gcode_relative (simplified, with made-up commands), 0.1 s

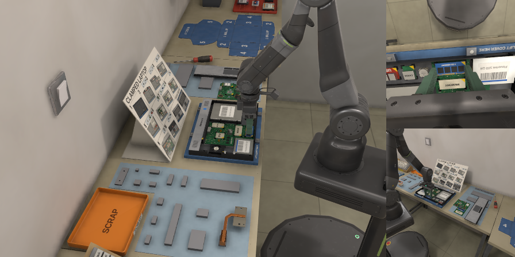R 383 10 851, -5 -2 -100, -33 94 0, 54. Base. Camera -28 1139 1744, 40 -69 -60, -87 -48 -2

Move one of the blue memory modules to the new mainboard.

G91 G1 X-0.2 Y-0.1 Z-2.0 A0.0 B-0.3 C0.0 S24.4
